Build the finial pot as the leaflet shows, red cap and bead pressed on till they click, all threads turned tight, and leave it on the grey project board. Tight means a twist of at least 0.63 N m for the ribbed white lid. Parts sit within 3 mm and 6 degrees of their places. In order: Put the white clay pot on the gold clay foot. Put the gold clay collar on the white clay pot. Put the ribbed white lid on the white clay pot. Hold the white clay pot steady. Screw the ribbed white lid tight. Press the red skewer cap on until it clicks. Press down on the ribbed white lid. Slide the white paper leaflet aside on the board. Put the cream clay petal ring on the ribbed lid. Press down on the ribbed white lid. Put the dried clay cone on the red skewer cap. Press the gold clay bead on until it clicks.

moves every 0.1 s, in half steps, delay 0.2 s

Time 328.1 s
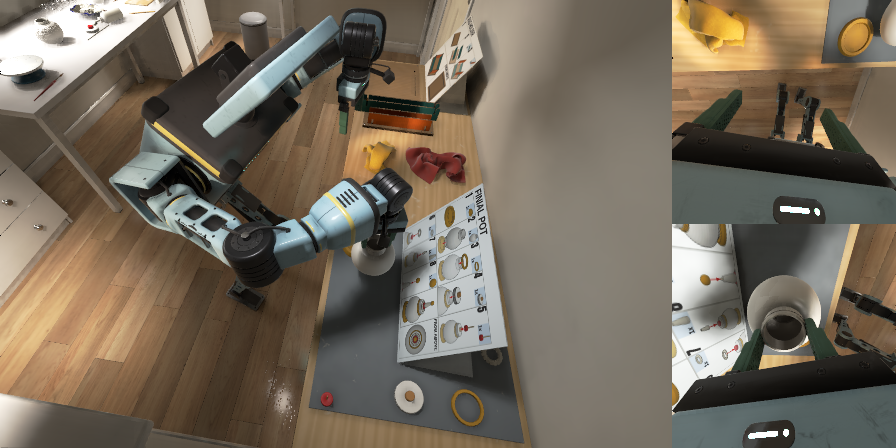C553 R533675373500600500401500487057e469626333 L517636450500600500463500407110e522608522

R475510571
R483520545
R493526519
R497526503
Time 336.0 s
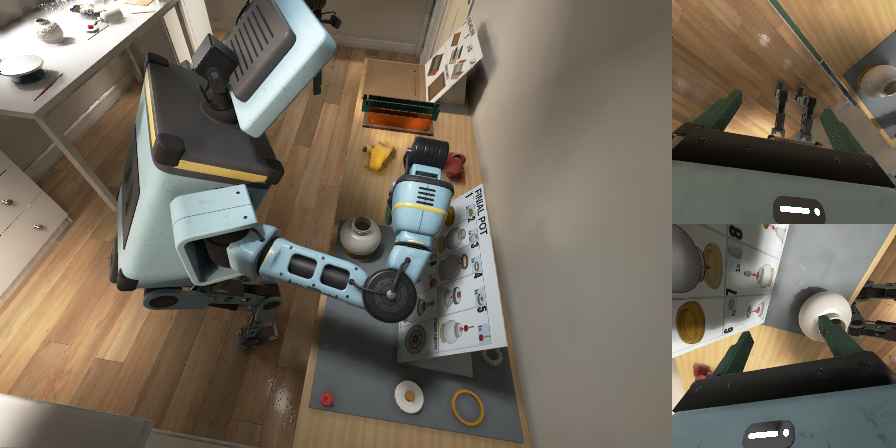C553 R553664385500600500408500461092e531636317 L486622474500600499540499408110e444603528

hold
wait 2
B496496505
B489488514
B481480524
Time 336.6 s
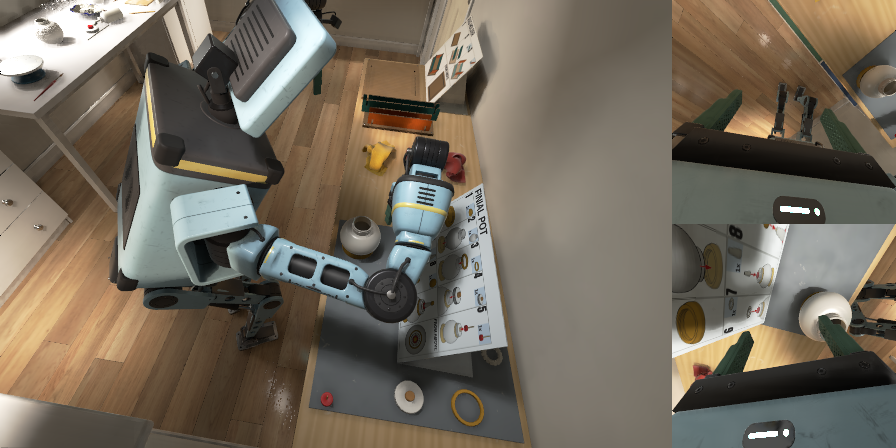C553 R553664385500600500408500461092e531636317 L486622474500600500540499408110e444603528

B476475530
B475474530
B479479525
B487487516
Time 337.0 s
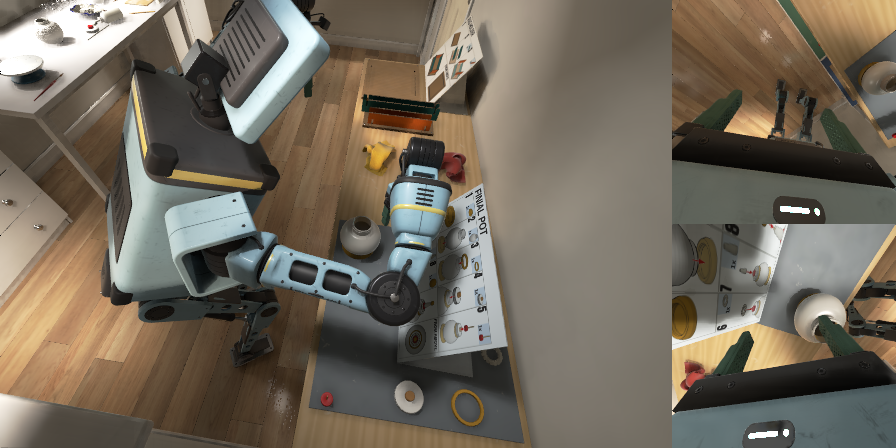C553 R549664384500600500411500455092e533636314 L476622468500600500546499411110e428603517

hold
hold
hold
hold
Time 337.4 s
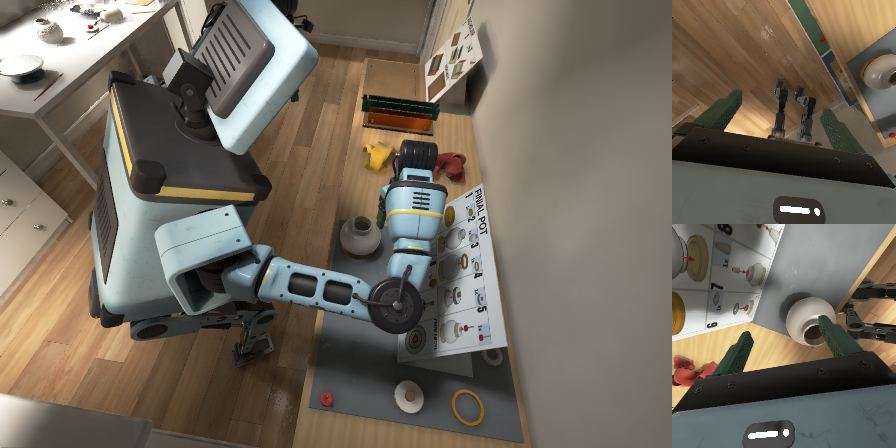C553 R547664382500600500413500451092e533636313 L470622463501600500550500413110e422603513

hold
hold
hold
R506486492e498484490
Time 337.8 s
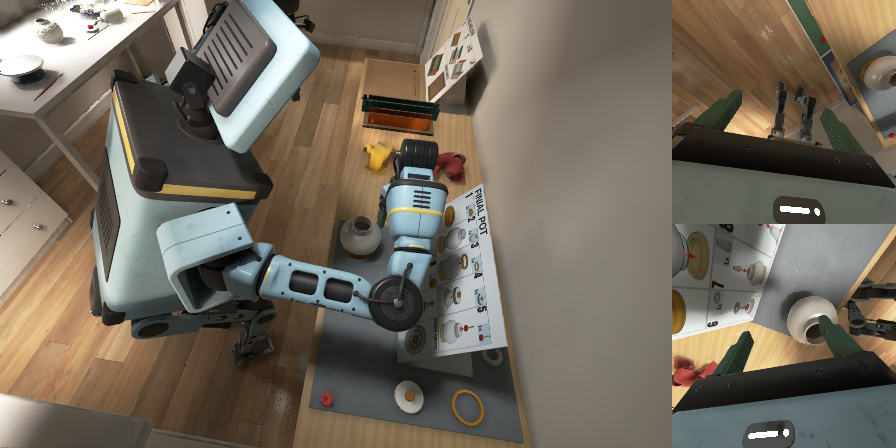C553 R547664383500600500413500451092e533636313 L471622464500600500550499413110e423603513

R514470478e496464482
R524448458500502500500e489444465
R533434440500504500500e483436453
R536432426e474436446
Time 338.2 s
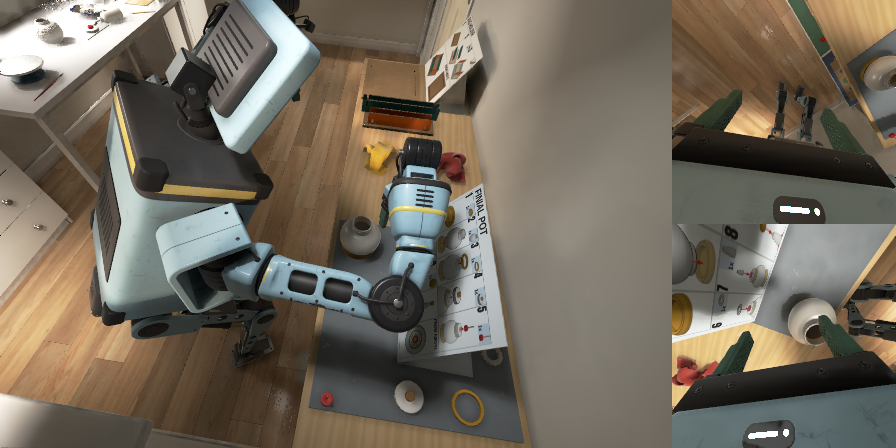C553 R549661381500600500413500451092e533633311 L471622464500600500550499413110e423603513

R536440417500502500500e470444444
R536446408500504500500e467456442
R536454404e470474449
R535466401500502500500e473492452
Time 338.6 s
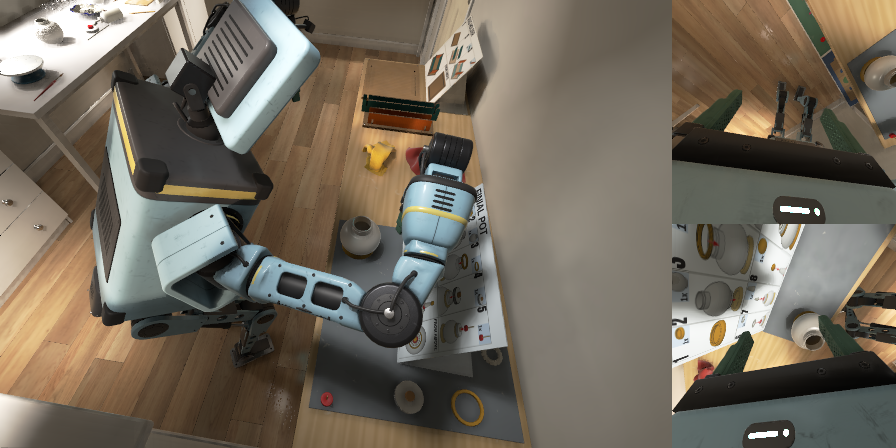C553 R557645363500600500412500453092e526617297 L471622464500600500550499413110e423603513

R535472401498504499500
R534480398
R535488397498502499500e470498458
R538498396500502500500e472490463
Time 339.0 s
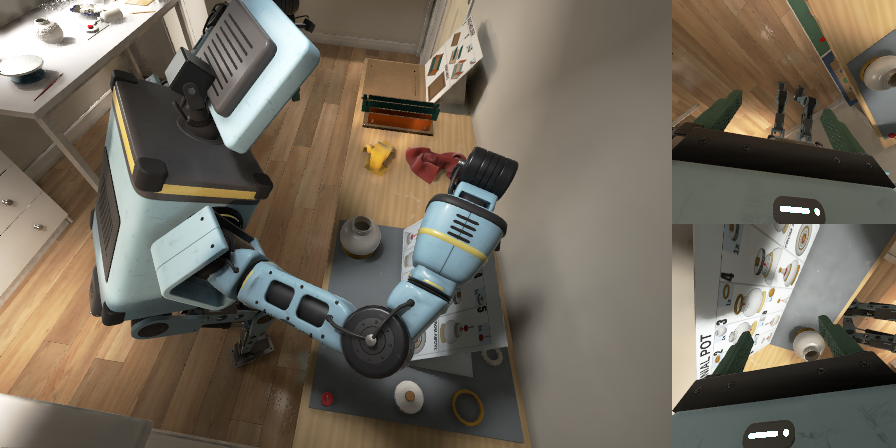C553 R564639344499600500411500455092e522616290 L471622464500600500550499413110e423603513

R539504397500504500500e477500470
R539514398e483512476
R540524399498502499500e486514479
R543532403498502499500
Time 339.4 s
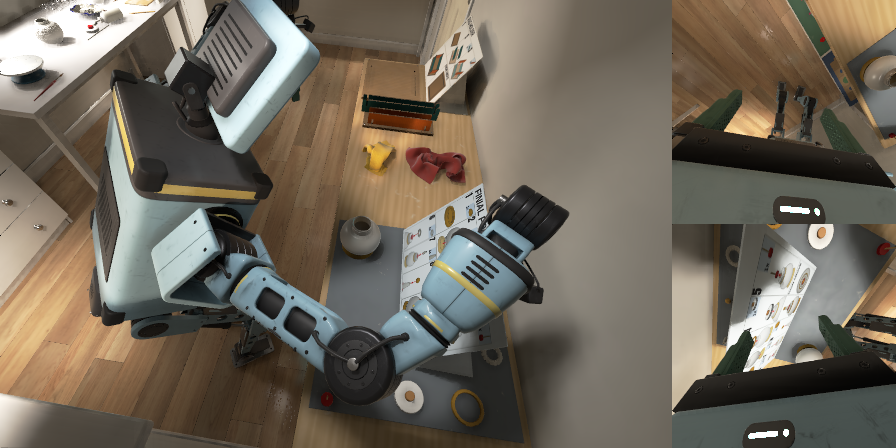C553 R572638322499600501410500457092e516616282 L471622464500600500550499413110e423603513

R543538407498504499500
R543548412
R544556415
R543566421499502497500
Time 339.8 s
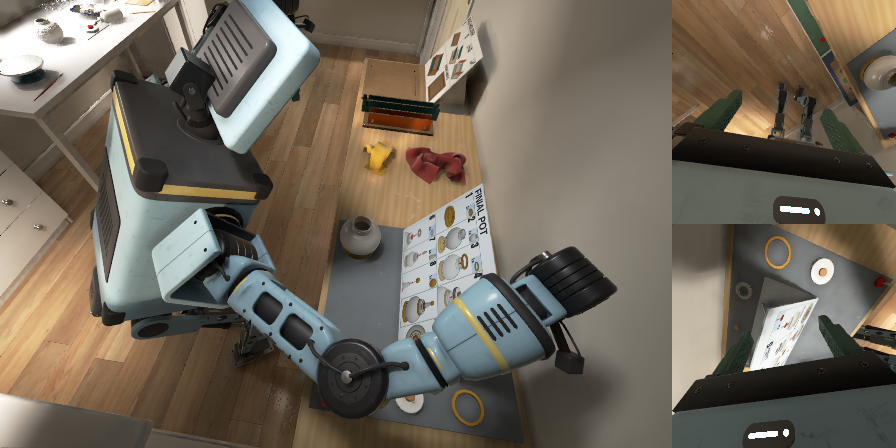C553 R581644300499600501409499459092e514619279 L471622464500600500550499413110e423603513

R541572429
R537582436498502499500
R531590444498502499500
R523598455498502499500
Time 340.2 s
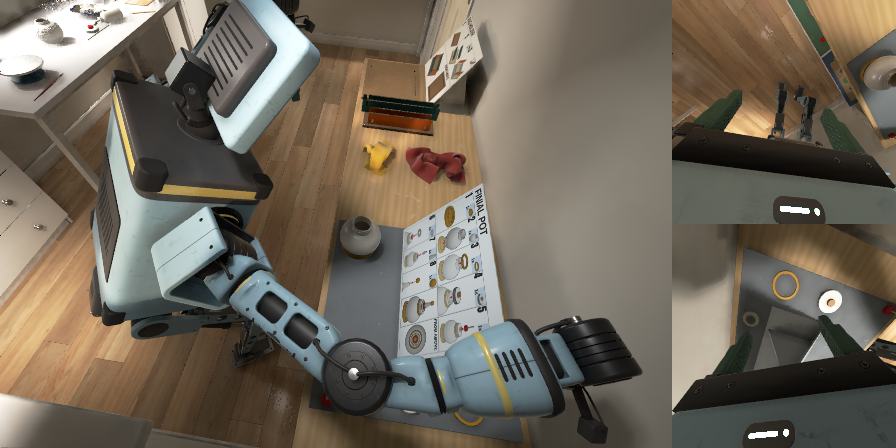C553 R591660281500600501408500460092e517623281 L471622464500600500550499413110e423603513

R512602468
R497606483499502497500
R481604497
R469594511500502500500e470520462
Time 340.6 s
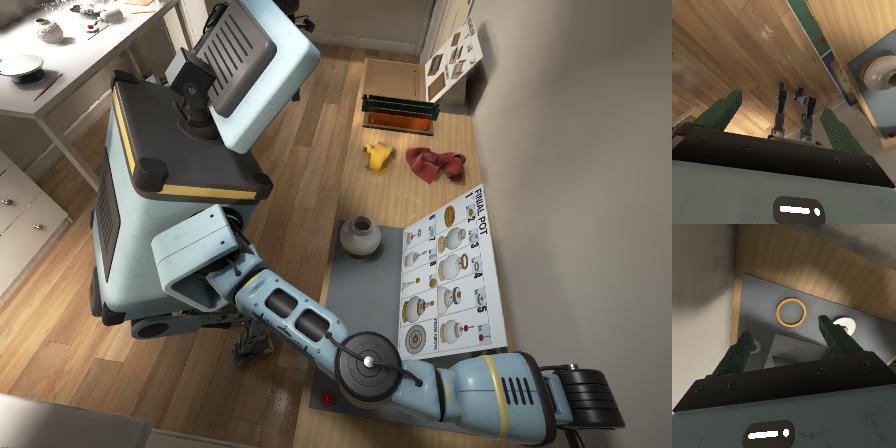C553 R594679272499600500408499461092e519628283 L471622464500600500550499413110e423603513

R465580520500502500500
R471556521
R479532514
R489514508
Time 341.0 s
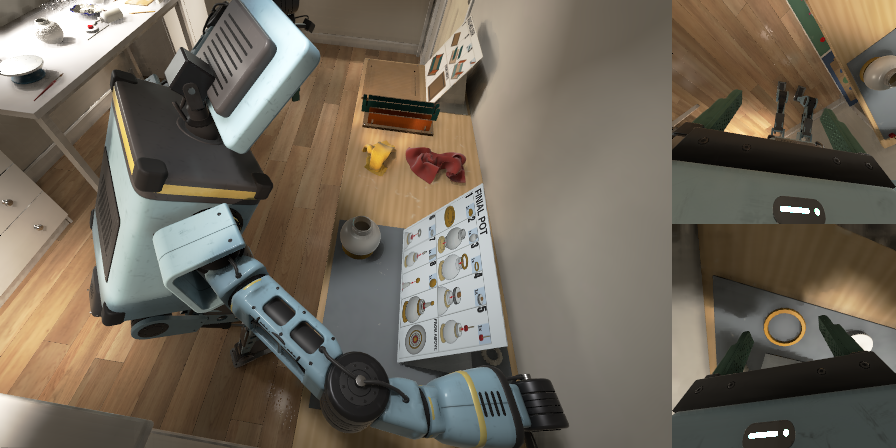C553 R588699274500600500407500463092e513634275 L471622464500600500550499413110e423603513

hold
hold
hold
R505506507
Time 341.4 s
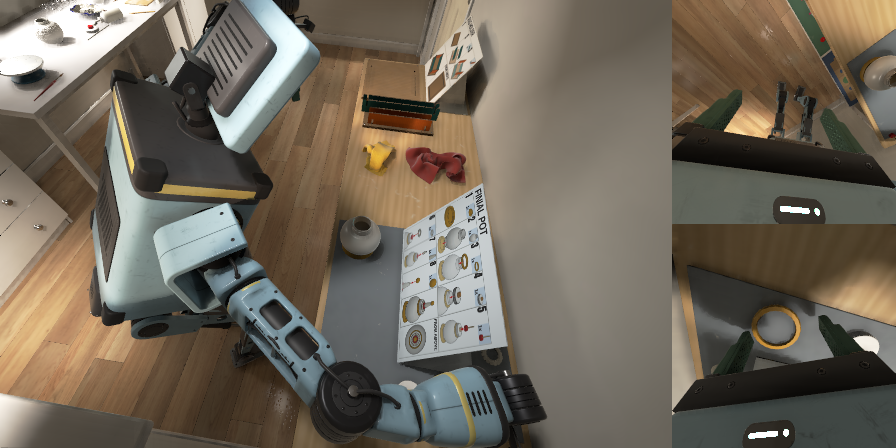C553 R585704276500600500407500463092e510635273 L471622464500600500550499413110e423603513

R511516514
R512522515
R512524513
R506520505
R502512501
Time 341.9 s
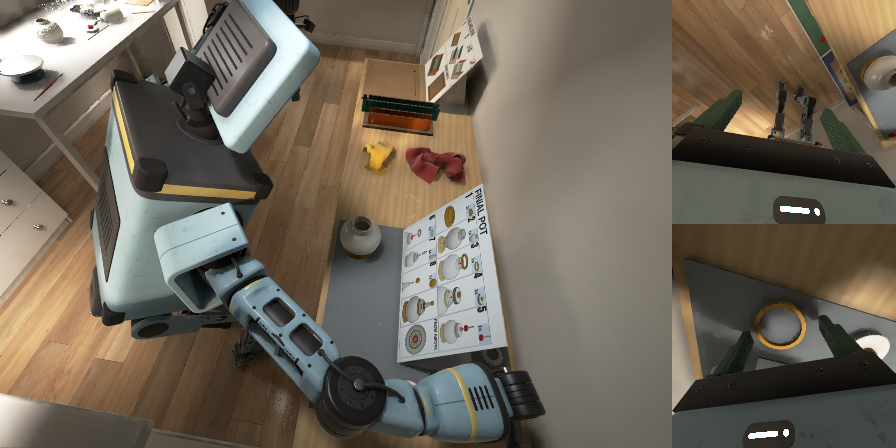C553 R587707278500600500407500463092e513635275 L471622464500600500550499413110e423603513

R500506500
hold
hold
R500500500500500500479
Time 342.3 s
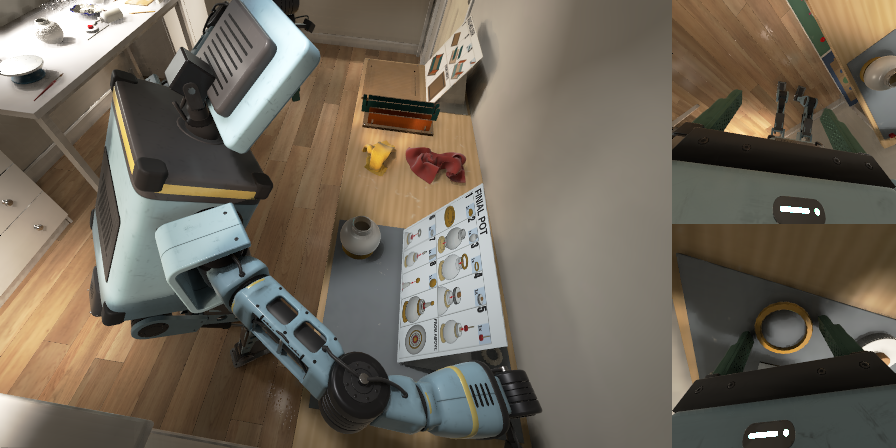C553 R588710279500600500407500463092e514636276 L471622464500600500550499413110e423603513

hold
hold
hold
hold
